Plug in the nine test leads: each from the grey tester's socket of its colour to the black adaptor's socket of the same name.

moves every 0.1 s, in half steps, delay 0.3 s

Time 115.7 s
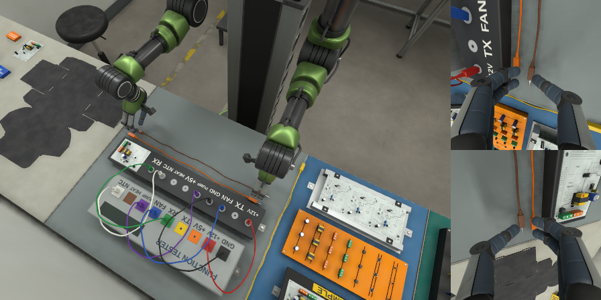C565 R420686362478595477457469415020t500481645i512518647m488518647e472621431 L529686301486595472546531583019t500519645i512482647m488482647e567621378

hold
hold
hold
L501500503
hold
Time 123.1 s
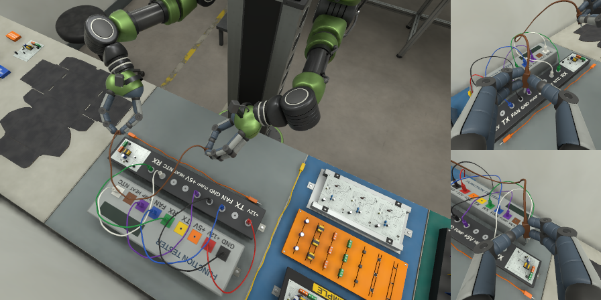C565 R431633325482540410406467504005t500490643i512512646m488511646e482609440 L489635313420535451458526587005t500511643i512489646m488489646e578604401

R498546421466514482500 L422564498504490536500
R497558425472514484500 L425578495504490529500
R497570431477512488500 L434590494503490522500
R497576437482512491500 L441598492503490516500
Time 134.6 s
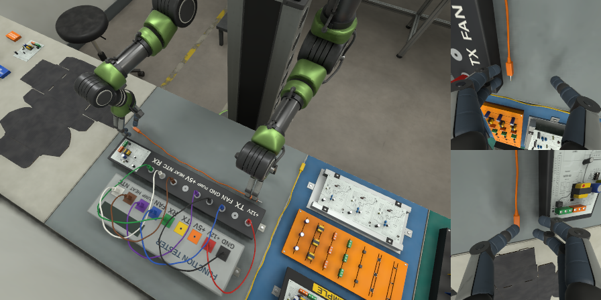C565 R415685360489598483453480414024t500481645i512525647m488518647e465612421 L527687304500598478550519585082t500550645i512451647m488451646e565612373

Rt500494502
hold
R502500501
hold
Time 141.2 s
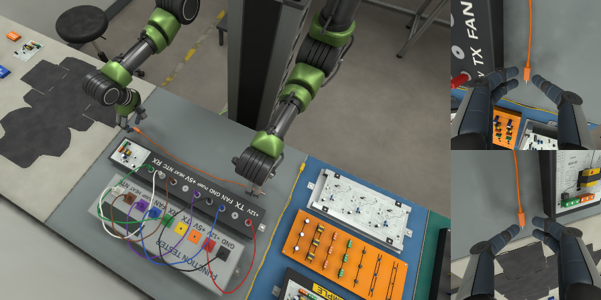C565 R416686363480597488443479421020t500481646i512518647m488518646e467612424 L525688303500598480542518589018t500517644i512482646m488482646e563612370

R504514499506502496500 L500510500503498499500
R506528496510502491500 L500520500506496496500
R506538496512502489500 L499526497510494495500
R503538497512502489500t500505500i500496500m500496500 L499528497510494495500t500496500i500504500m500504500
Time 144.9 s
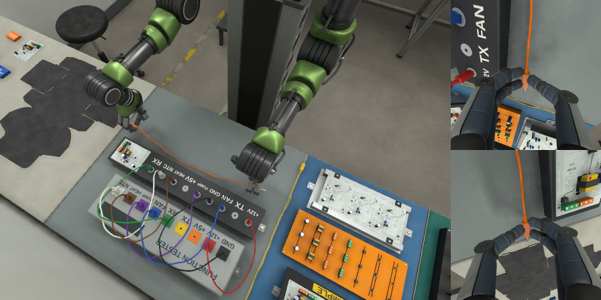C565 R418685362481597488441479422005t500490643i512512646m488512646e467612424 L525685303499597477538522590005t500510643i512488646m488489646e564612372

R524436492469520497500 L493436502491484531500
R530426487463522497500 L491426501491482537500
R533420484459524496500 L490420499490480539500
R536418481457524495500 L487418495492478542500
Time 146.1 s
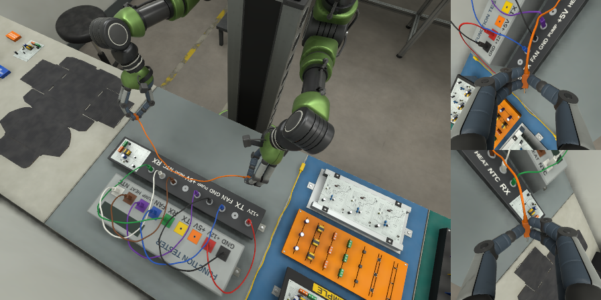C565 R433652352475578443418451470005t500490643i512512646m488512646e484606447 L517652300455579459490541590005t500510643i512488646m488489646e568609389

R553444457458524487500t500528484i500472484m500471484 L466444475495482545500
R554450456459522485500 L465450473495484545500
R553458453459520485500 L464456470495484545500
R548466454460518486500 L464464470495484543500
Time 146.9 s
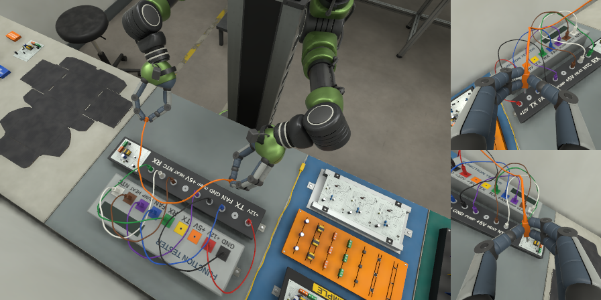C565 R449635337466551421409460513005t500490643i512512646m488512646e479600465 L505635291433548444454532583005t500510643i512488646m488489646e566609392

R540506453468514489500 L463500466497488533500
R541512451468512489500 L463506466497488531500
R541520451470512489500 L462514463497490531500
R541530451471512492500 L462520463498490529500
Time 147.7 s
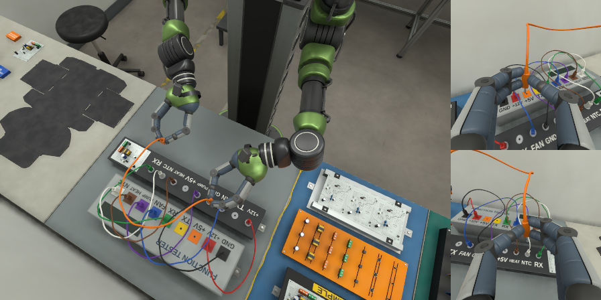C565 R462638320457527414410480539005t500490643i512512646m488512646e460604459 L492635279428520434435514575005t500510643i512488646m488489646e566610385

R525556466480506495500 L471542473500494513500
R517562470484506497500 L475546476499494510500
R515574469484506497500 L473552474499492510500
R513586471486504497500 L473562474499492508500
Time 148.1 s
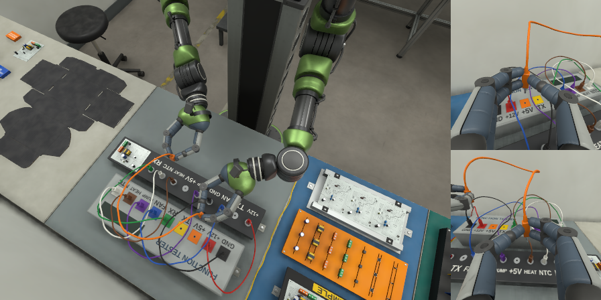C565 R467648313454516413411489545005t500490643i512512646m488512646e458608448 L487642273429512430431507572005t500511643i512489646m488489646e565611378

R510592472489502496500 L477566475502492507500
R506590477491500497500 L480566478501492504500
R502584482 L485560484501494503500
R500572487497500497500 L489552490502494501500
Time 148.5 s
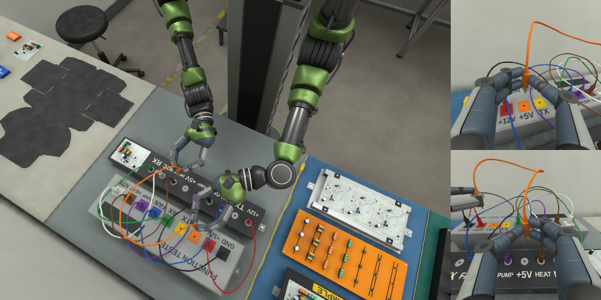C565 R469661307451510413413495548005t500490643i512512646m488512646e460611436 L482652268432508427427504569005t500511643i512489646m488489646e563612370

R498558493 L493540495
R499540497 L494528498502496501500
R498522499 L498516499t500470481i500527486m500526486
Rt500527484i500472484m500471483
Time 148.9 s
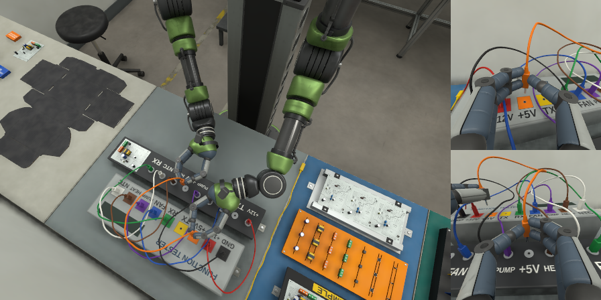C565 R469673304452508413412497548005t500490643i512512646m488512646e464612425 L480661266434508425425502566005t500511643i512489646m488489646e560612364

R499504502
hold
hold
hold
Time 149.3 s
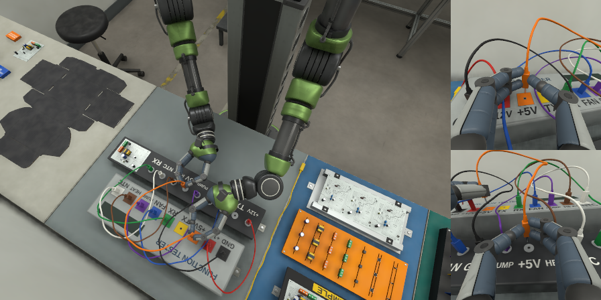C565 R469676304452508413413498548005t500490643i512512646m488512646e464612422 L480663265435508424424502565005t500511643i512488646m488489646e559612362

hold
L499498502
R500498500 L497498501
hold
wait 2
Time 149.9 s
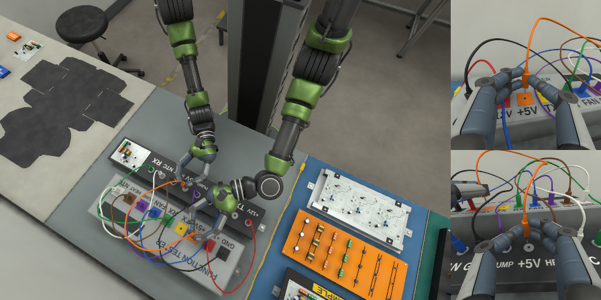C565 R469677304452509413413498548005t500490643i512512646m488512646e464612422 L480663265435508424424502565005t500511643i512488646m488489646e559612362

R499504504499500497500 L501506503499500497500
R498510506497500497500 L501512504498502495500
R496514505 L501516504
R498514506 L501514503497500497500
R499514504 L501514503498500499500
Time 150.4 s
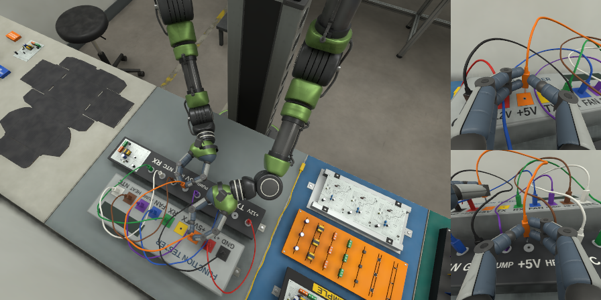C565 R468677304452509413413499548005t500490643i512512646m488512646e465612421 L480664265435509425425503566005t500511643i512488646m488489646e559612362

R501514503 L501516503
R501518503 L499520502
R502522501 L499522502
R500526500 L500524500
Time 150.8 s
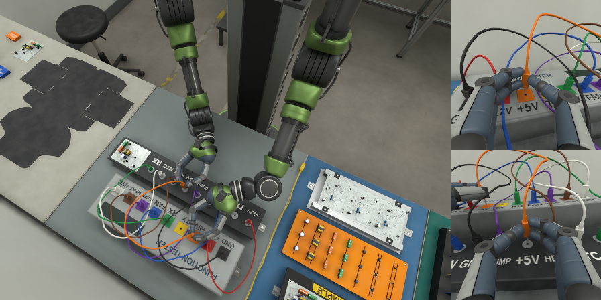C565 R468680305452508413413499548005t500490643i512512646m488512646e465612419 L480667265435508425425505566005t500511643i512488646m488489646e558612361

R499530502 L501528503
R499532502 L501534503
R499530502 L502532501
L502530501
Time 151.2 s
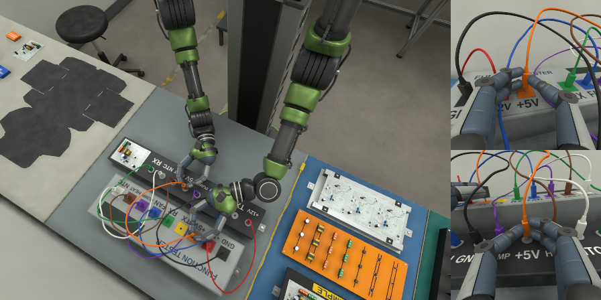C565 R468683305452507413412500548005t500490643i512512646m488512646e466612414 L480670266435508425425505566005t500511643i512488646m488489646e557611357

R497520501t500527486
Rt500531480i500474486m500474486
hold
hold
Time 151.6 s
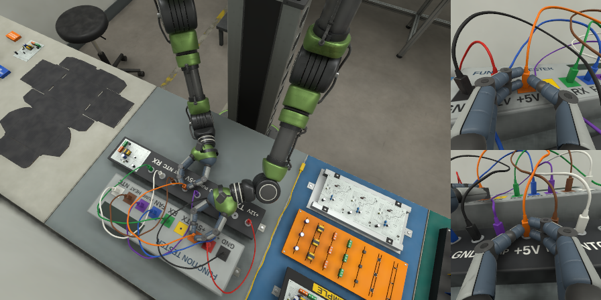C565 R468685305452506413413499549005t500490644i512512646m488512646e468611410 L480672266434508425425505566005t500510643i512488646m488489646e556611355

hold
R497516501t500526484i500477489m500477489 L502518501
R497514501t500512494i500490496m500490496 L502516501t500476486i500522489m500521489
R497512501t500499500i500501500m500501500 L502512501t500491496i500509496m500508496
R497508501t500498500i500502500m500502500 L502508501t500506502i500496500m500496500
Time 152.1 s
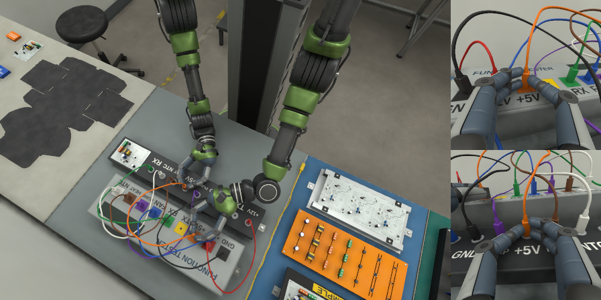C565 R469685305451506413413499549005t500490643i512512646m488512646e467611410 L480672266434508425425505566005t500510643i512488646m488489646e556611355

R498502506t500497500i500502500m500503500 L503504503t500509503i500494501m500493501
R500496511i500502500 L507498509t500509503i500494500m500493501
R508494524 L517492519i500494500m500493501
R518488538t500499500 L528486533t500502500i500494500m500494501
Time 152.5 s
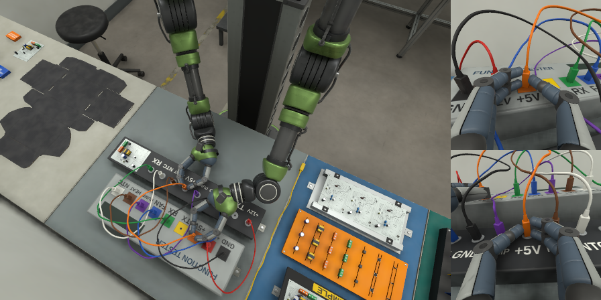C565 R469685304452507413413499548010t500487644i512515646m488514646e467612412 L480672265435509425425505566012t500515644i512486646m488487646e556611356

R534478565m500502500 L548478557t500499500m500495501
R545468584501498498500 L564468576497500501500i500499500m500499500
R545466584505492493500t500498501i500501500 L578466574494504494500t500499500i500502500m500502500
R538468571509486486500t500497502m500501501 L584468562488508487500
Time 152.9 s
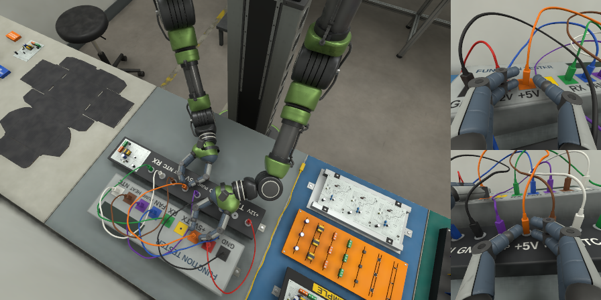C565 R471683309452508413413499549013t500486643i512516646m488516646e465612419 L483670269435509425425505566023t500520646i512480646m488480647e560612363

R534468559515482482500t500496502i500501500 L596470547485510478500
R534468553523480478500t500497501i500501500 L609472539483510471500
R541466551527478478500 L623472531483508464500
R546464548530478477500t500499500 L629472525485506459500
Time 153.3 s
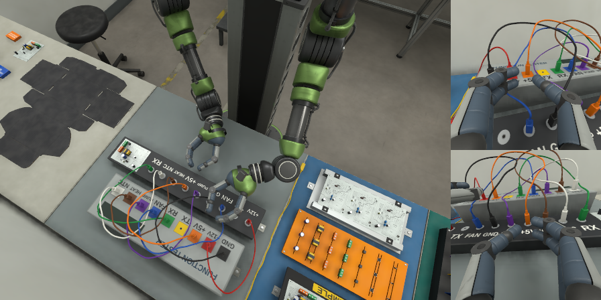C565 R478678322457515411410503543017t500483645i512517646m488518646e458611435 L497665280432510427428513568021t500519646i512481646m488481647e564611380

R552466544531478477500t500499500 L634474518488502455500
R556468539533480478500 L636474510491500454500
R561472532535482479500 L635476503493500453500
R565474525536484481500 L633478496494500451500
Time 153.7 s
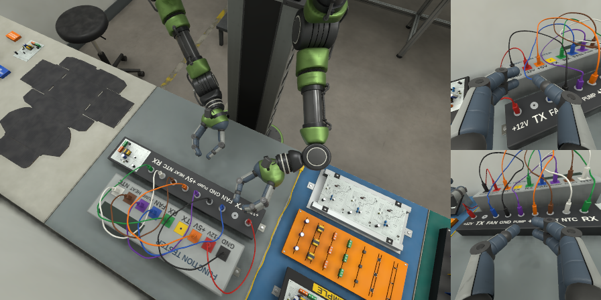C565 R485673330472535411406509533019t500481645i512518646m488518647e450607448 L517660285432518429436534569020t500519646i512482646m488482647e559609391

R569478516536486481500 L630480493497502450500
R571480510538490484500 L627480490497502450500
R577484504537494486500 L622480486498504451500
R581488499538498488500 L616480484500506451500
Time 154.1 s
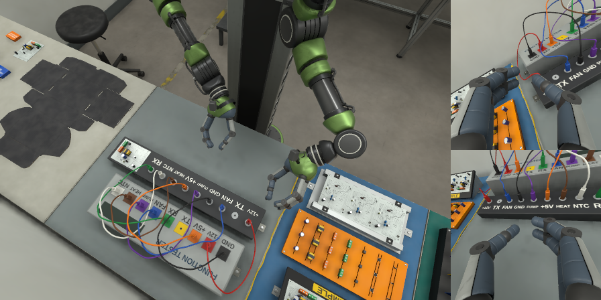C565 R496669334485555418404514526019t500481645i512518646m488518647e446605451 L539657285438532428448552568020t500519646i512482646m488482647e552609391

R587492495539500486500 L611480480500508451500
R595496489539500486500 L605480478503508450500
R603500484539500486500 L595482477503510450500
R610504477541500487500 L586484478504512453500
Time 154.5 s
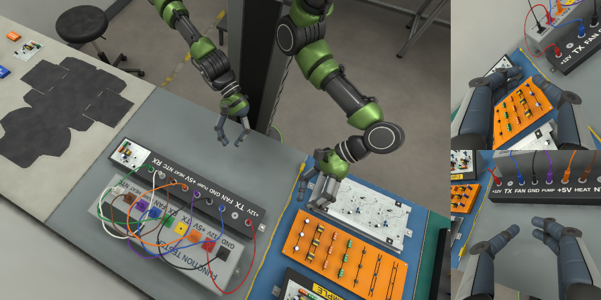C565 R509668334492572431405515527019t500481645i512518646m488518647e447607445 L558654283447548430466564569020t500519646i512482646m488482647e552610385

R618506474540502489500 L578486479504512453500
R620510473541502491500 L569486478506514453500
R623516471541504491500 L559486478506514453500
R621520469543504494500 L549488481506516453500
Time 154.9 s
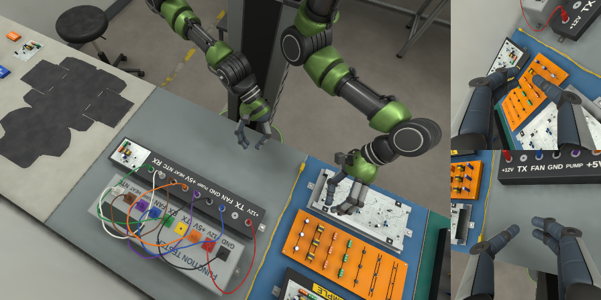C565 R526669331498586449406516531019t500481645i512518647m488518647e456611431 L574652279458562434489569572020t500519646i512482646m488482647e555611378

R618524468543506494500 L538490482505516455500
R611528467544508496500 L531492485507518456500
R599530472541510498500 L522492487507518458500
R585532475538510501500 L514492490508518460500
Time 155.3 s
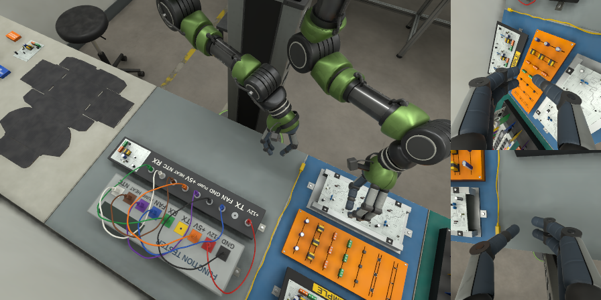C565 R547672326500596471408511537019t500481645i512518646m488518647e472611412 L583651276470574440514566574020t500519646i512482646m488482647e559612373

R568534482535512502500 L509494493507516462500
R554536485533512503500 L504494495506516466500
R539534491528512504500 L503496499504514470500
R525530494524510504500 L500496500505512474500
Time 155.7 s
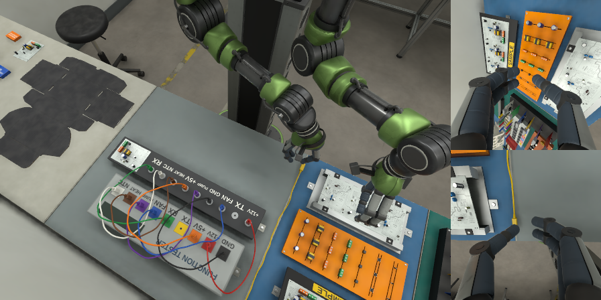C565 R562678322499600493410502543019t500481645i512518646m488518647e488606395 L586650274482582446536557574020t500519646i512482646m488482647e560612370

R513522498520510505500 L499496502505510479500
R506516502514508503500 L499496502503508484500
L499498502501504490500
R501504504504502501500
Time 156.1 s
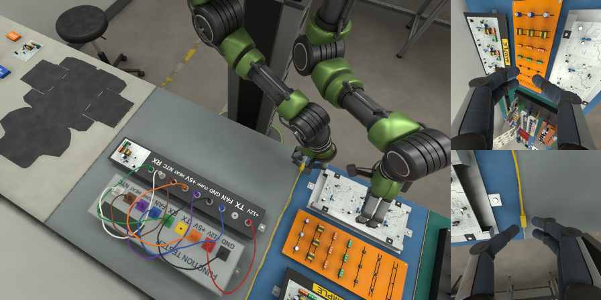C565 R567684321496600509413492549019t500481645i512518646m488518647e498598385 L587650273492586449550548573020t500519646i512482646m488482647e561612370

R499502504
hold
hold
hold
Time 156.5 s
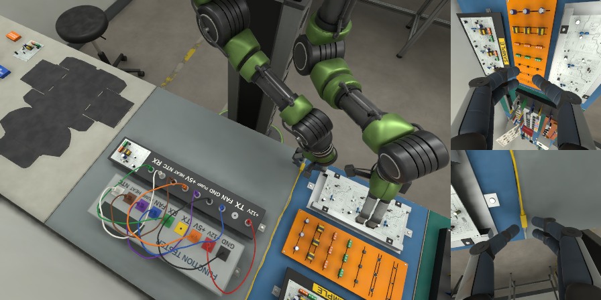C565 R567685321495599513414490550019t500481645i512518646m488518647e500596382 L587650273495586450553545572020t500519646i512482646m488482647e561612370

R500514500500498500500
R502530501501496498500
R502540501
R499540502t500504500i500496500m500496500
R499530502t500505500i500495500m500495500
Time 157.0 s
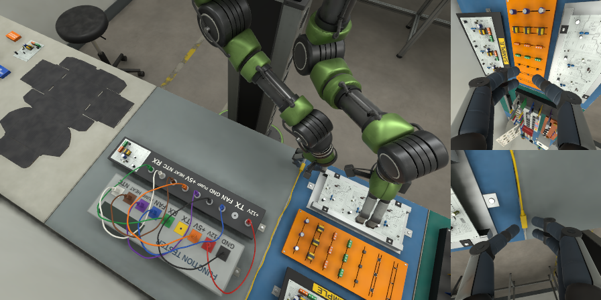C565 R568687321495599513414489549019t500481645i512518646m488518647e501595381 L587650273495586450553545572020t500519646i512482646m488482647e561612370

R499522502t500505500m500495500
R499514504t500505500i500495500m500495500
R499510502t500505500i500495500m500495500
R497512503t500505498i500495498m500494498
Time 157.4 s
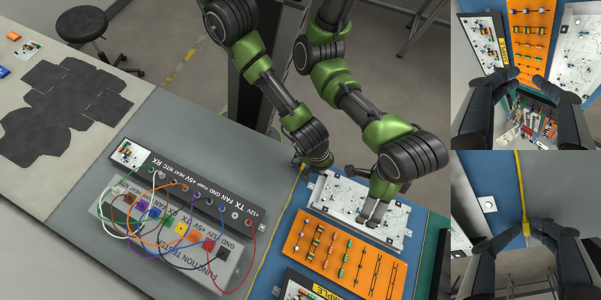C565 R568693321496599513413490549011t500485645i512514647m488514647e505591377 L587650273495586450553545572020t500519646i512482646m488482647e561612370

R494514504t500517491i500484493m500483492 L499498502
R494514506t500527482i500474486m500473485
Rt500531480i500472484m500471484
R494504506t500529481i500472485
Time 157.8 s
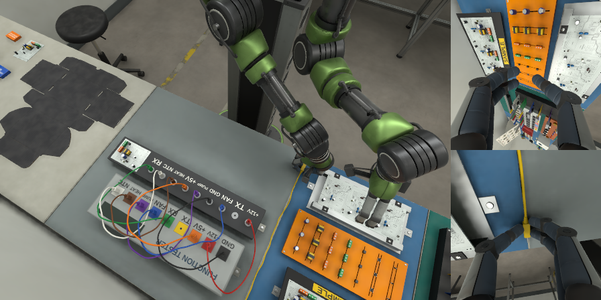C565 R569693320496599513413491549007t500489644i512513647m488512647e507588375 L587650273495586450553545572020t500519646i512482646m488482647e561612370

R494490504t500528482
R492474504
R493458502
R494450500t500524486i500476488m500476487
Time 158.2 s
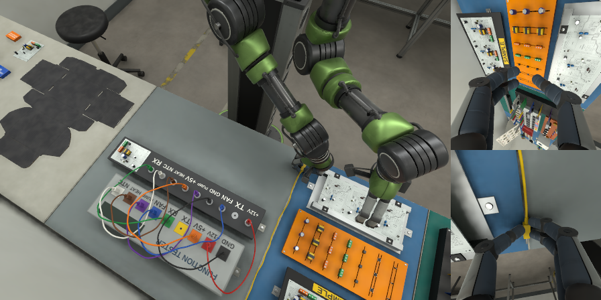C565 R568694321496599513413490549004t500490643i512512646m488512646e506589375 L587650273495586450553545572020t500519646i512482646m488482647e561612370

R496452501t500519490i500480491m500480490
R496466501
hold
hold
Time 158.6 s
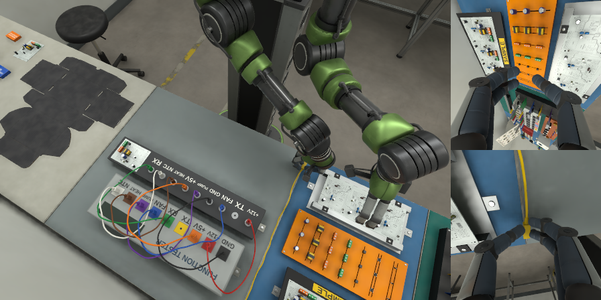C565 R567687320496599513413490549005t500490643i512512646m488512646e501595380 L587650273495586450553545572020t500519646i512482646m488482647e561612371

hold
hold
hold
hold
